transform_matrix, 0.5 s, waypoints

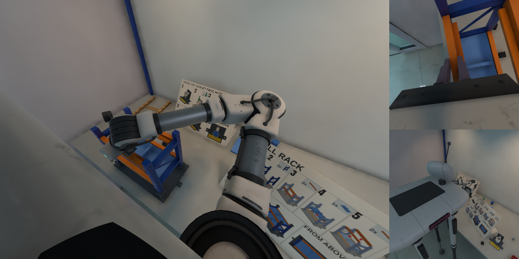R 336 430 242, 0 62 -78, 100 0 0, 17. Base. Head 32 46. Camera 239 42 641, 59 36 -72, 52 -85 0
matrix: 0.004 1.000 0.002 0.336 0.784 -0.004 0.621 0.430 0.621 -0.001 -0.784 0.242; gripper: 0.017
base: 0.000 0.000 0.000
head: 0.551 0.800

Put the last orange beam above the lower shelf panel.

matrix: 0.003 1.000 0.002 0.336 0.785 -0.004 0.619 0.429 0.619 0.000 -0.785 0.241; gripper: 0.034
